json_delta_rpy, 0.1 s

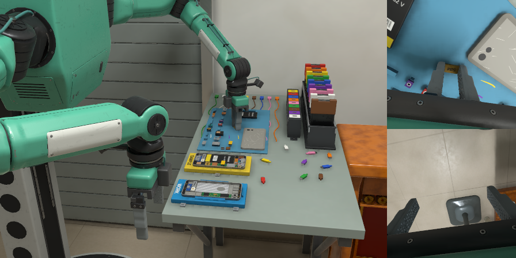R 394 -359 149, 0 0 -100, 0 100 0, 110. L 497 388 19, 0 0 -100, 44 -90 0, 22. Base. Camera 626 -1062 666, -18 89 -41, 98 18 -3

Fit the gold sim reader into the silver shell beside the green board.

{"left": {"position": {"x": 0.0, "y": -0.4, "z": 5.3}, "grip": 0.19}}
